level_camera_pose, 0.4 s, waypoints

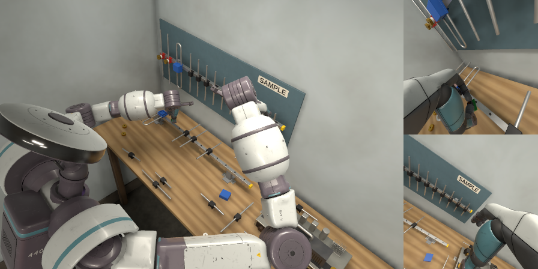R 199 705 784, 0 100 0, 73 0 68, 119, tips 21 -14 152, 30 130 154, 6 130 155. L -121 1076 1267, 1 100 0, 28 0 -96, 1, tips 24 -42 133, 28 -71 135, 9 -55 79. Base. Camera 1211, 3 68 73, 100 -4 0
R550676446500600500573500568119t500500500i500500500m500500500 L470769567501600500528500404001t500500500i500500500m500500500 B500500500

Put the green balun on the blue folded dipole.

L456769585499600500562500421000t501495498i501505498
